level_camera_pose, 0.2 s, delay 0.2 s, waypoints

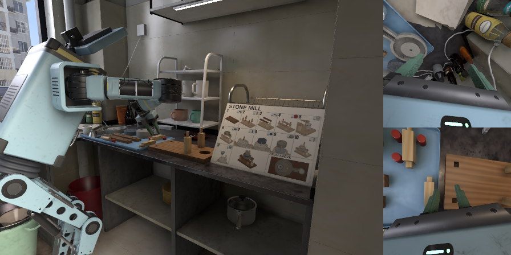R -202 273 1244, 39 88 27, 89 -29 -35, 37. L -704 83 1713, 17 91 38, -14 -36 92, 110. Base. Camera 363, 0 19 98, 100 -1 0
R450568561539588527589471465037 L324521678517591538486464592110 B500500500

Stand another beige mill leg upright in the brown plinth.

R442571562533586539585491448037
